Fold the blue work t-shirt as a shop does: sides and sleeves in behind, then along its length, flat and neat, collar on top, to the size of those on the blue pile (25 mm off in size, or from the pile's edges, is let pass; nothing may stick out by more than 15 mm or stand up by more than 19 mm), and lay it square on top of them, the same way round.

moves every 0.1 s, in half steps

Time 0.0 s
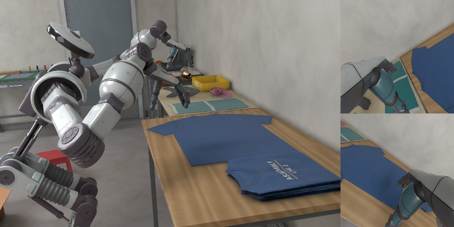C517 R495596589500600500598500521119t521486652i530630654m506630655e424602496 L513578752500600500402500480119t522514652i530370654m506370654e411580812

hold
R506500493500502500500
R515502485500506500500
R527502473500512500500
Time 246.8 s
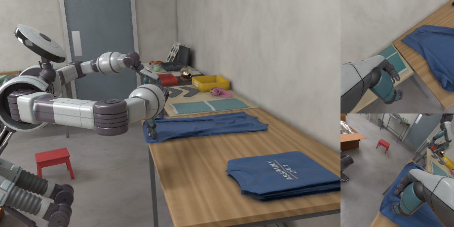C517 R471651648503599490471510595024t522535653i530581654m506579654e445587523 L468622763500600500401500488030t521467653i530417655m506417654e338585808

R498500505t500504500i500496500m500495500
R497502503t500504500i500496500m500495500
R499502503t500504500i500496500m500495500
R500502504t500504500i500496500m500495500
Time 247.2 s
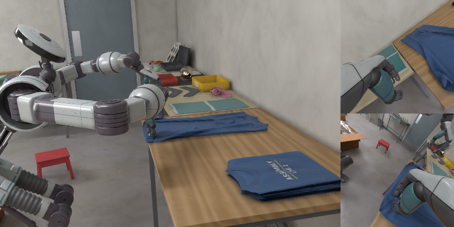C517 R471651649503599490471510595015t522540653i529576654m506574655e446587523 L468622763500600500401500488030t521467653i530417655m506417654e338585808

R500500504t500504500i500496500m500495500
R498500505t499504500i500496500m500495500
Rt499504500i500495500m500495500
R499500503t500505500i500495500m500495500
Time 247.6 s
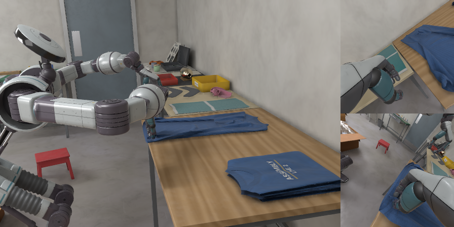C517 R471651650503599490471510595006t521544653i529572655m506568655e446587524 L468622763500600500401500488030t521467653i530417655m506417654e338585808

R499500503t500505500i500495500m500495500
Rt500505500i500495500m500495500
Rt500505500i500494500m500495500
Rt500507499i500494499m500496499
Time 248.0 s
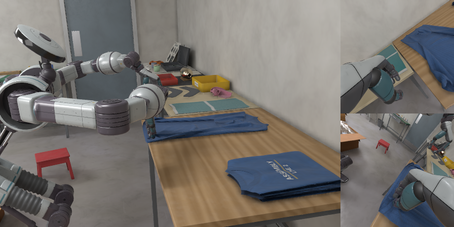C517 R470651650503599490471510595000t521546654i530567655m506564656e446587524 L468622763500600500401500488030t521467653i530417655m506417654e338585808

Rt500504499i500495499
Rt502518494i500489496m500493496
Rt503531488i499480492m501488494
Rt505541481i498474488m501485492
Ri498475488
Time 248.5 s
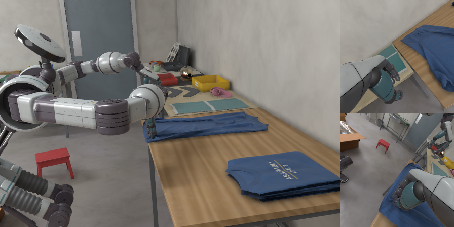C517 R470651650503599490471510595000t521548654i531564655m504560654e446587524 L468622763500600500401500488030t521467653i530417655m506417654e338585808

hold
Rm503489494
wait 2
R501496502
R501490502503500501500
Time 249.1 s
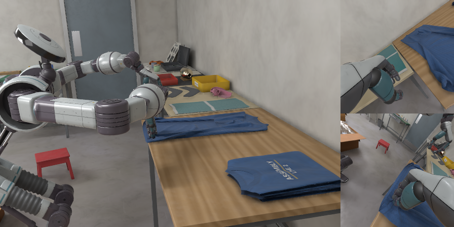C517 R471651650503599490471510595000t520549654i531562654m504559654e446587525 L468622763500600500401500488030t521467653i530417655m506417654e338585808

R500484504504502500500
R498480505507504501500
R498478510507504501500
R497480512508506503500
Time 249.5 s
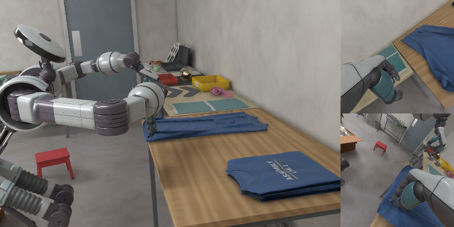C517 R470647652502600495474506596000t520549654i531562654m504559654e446587523 L468622763500600500401500488030t521467653i530417655m506417654e338585808

R497484517508506503500e498494496
R497488517507504501500
R498490516504504500500
R497496512504504500500
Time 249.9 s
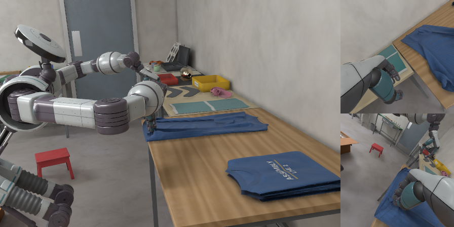C517 R470644656501600499478501597000t520550653i531561654m503560654e446586523 L468622763500600500401500488030t521467653i530417655m506417654e338585808

R498498505503502501500
hold
hold
hold
R498500505
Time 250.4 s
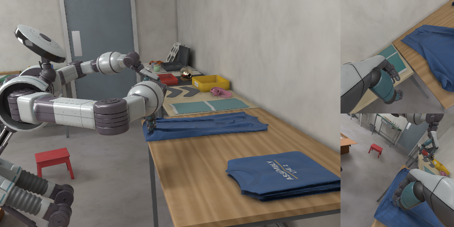C517 R469644656500600500478500598000t520550653i531561654m503560654e446586523 L468622763500600500401500488030t521467653i530417655m506417654e338585808

R499500512502500499500
R497500517503502501500
R496500519504504500500
R494502522504504500500
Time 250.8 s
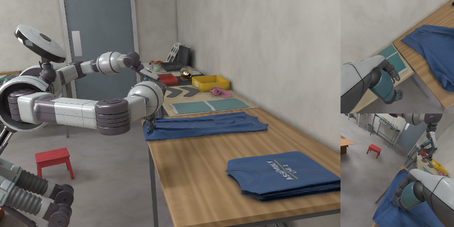C517 R468644660500600502480498598000t520550653i531561654m503560654e447587525 L468622763500600500401500488030t521467653i530417655m506417654e338585808

R494502522505504502500
R496502521505506502500
R496504519504506500500
R496510519e504498509
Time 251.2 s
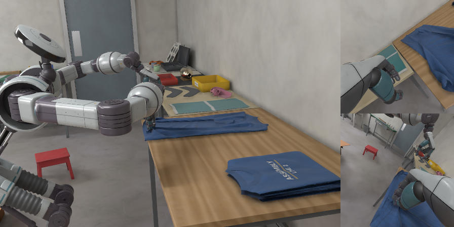C517 R467645664499600505483495598000t520550653i531561654m503560654e448588527 L468622763500600500401500488030t521467653i530417655m506417654e338585808

R495514518502502499500
R497516517503504501500
R497522512503504501500
R500516509
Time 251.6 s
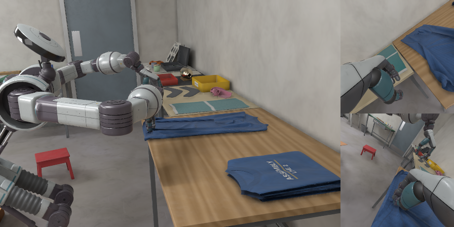C517 R467649668499600506486493599000t520550653i531561654m503560654e449589529 L468622763500600500401500488030t521467653i530417655m506417654e338584808

R500512504502502499500
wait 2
R500500500
hold
Rt506536483m503490494
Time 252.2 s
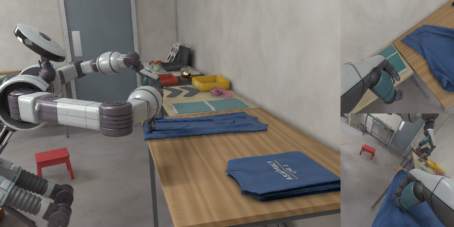C517 R467650668499600507486493599000t520550653i531561654m503560654e449590529 L468622763500600500401500488030t521467653i530417655m506417654e338584808

R499500503t504524489i499489494m503497496
Rt502500497i500509500m502513500
R500500504t501482500i500521501m501521501
R500500504t500477501i499524502m501522501
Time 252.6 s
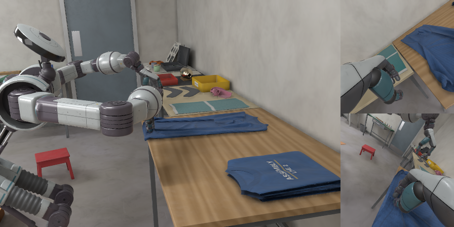C517 R467650669499600507486493599010t522544652i531574655m505575654e449590529 L468622763500600500401500488030t521467653i530417655m506417654e338584808

Ri499517501m501517501
R498500505t500492501m501507500
R496500511
R497500517
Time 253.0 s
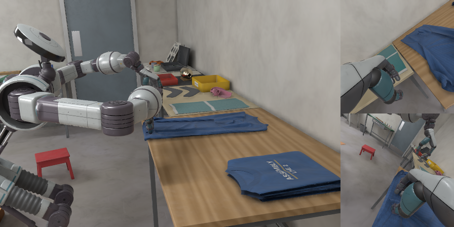C517 R466650671499600507486493599035t522530654i530585655m506586655e450590531 L468622763500600500401500488030t521467653i530417655m506417654e338584808

R496500519
R496500519e509492516
R497498519
R497498519
